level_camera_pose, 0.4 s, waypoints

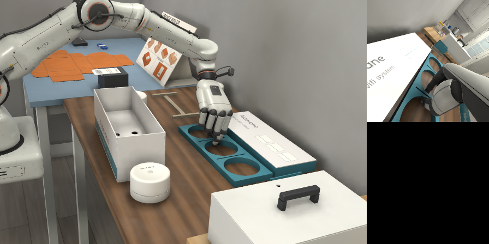R 127 631 1294, -13 99 -6, 40 0 -92, 0, tips 21 51 176, 23 82 177, 10 62 94, -14 58 83, -30 58 75. Base. Camera 655, 2 41 91, 100 -5 0
R532658574487599494540500408000t500500500i500500500m500500500r500500500l500500500 B500500500

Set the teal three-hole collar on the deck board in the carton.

R530645574487599494540500408000t501516495i503484494m500502495r499502497l500501497
